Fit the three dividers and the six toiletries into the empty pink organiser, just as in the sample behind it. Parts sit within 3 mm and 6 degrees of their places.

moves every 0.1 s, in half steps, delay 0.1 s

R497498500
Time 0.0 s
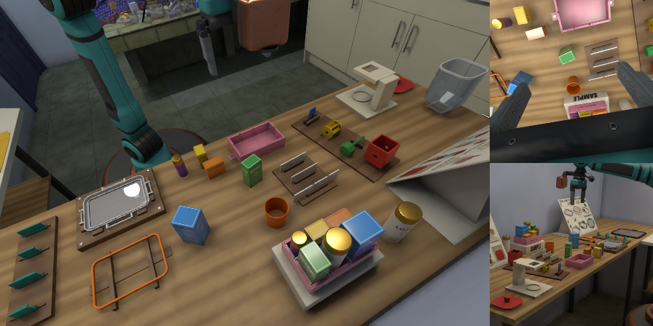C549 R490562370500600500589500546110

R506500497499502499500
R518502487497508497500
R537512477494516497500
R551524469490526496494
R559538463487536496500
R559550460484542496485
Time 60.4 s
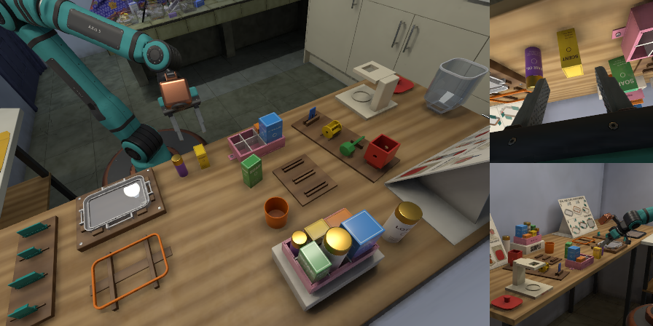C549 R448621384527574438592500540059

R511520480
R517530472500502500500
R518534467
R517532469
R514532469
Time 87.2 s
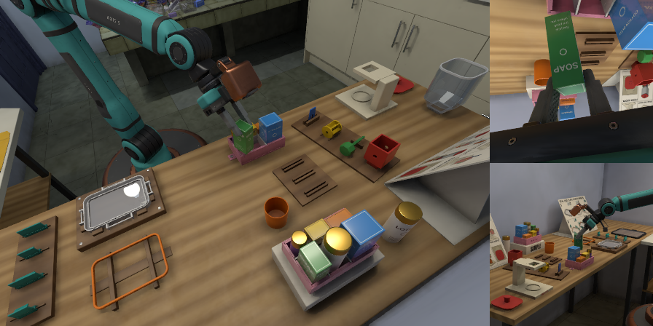C549 R487609372546577457569500572031

R483510534500564500500
R487520530500546500500
R492526523
hold
hold
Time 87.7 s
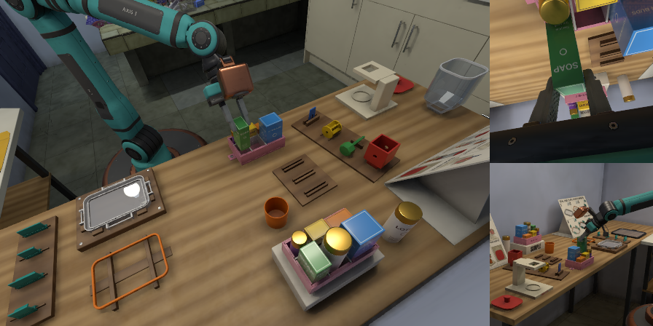C549 R485612378529578444589500546031

hold
R497500503
hold
hold
R497504500
R499510499
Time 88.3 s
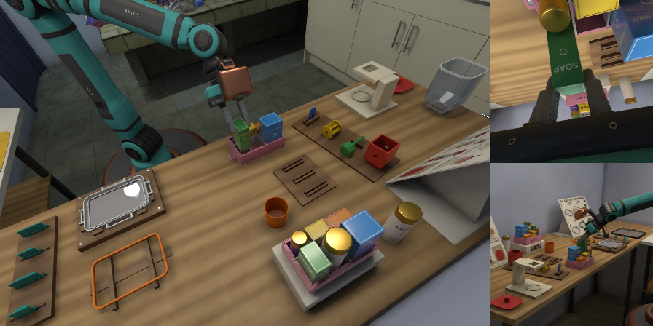C549 R485613378529578444589500545031

R499514499
R499510499
hold
R499500499
R500500497
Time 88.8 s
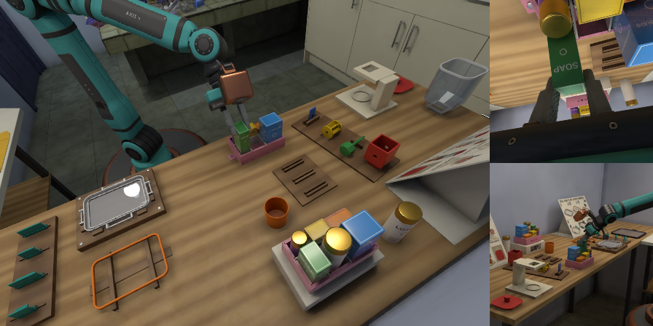C549 R485615378529578444589500545031

R500500497
R499502501496500499500
R496504504490500496500
R493512510487500493500
R492518511486500492500
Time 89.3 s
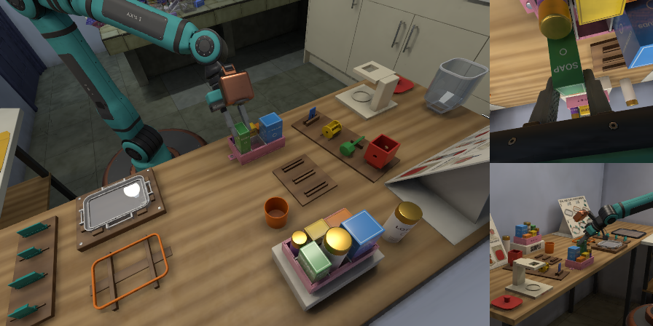C549 R485616377529577443589500545031

R494526511
R496530507
R497532503
R499528501
hold
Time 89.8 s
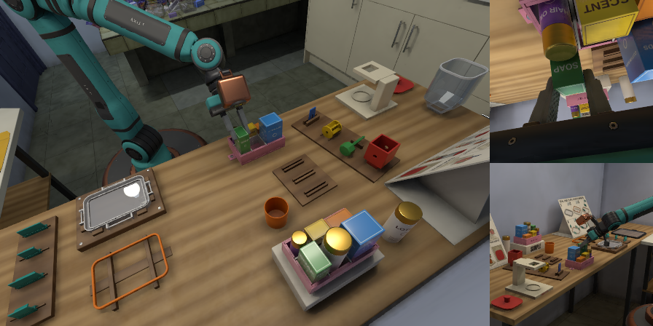C549 R484621379532572438589500545031

hold
hold
R499500501
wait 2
R499500501500500500515
R499500501500500500511
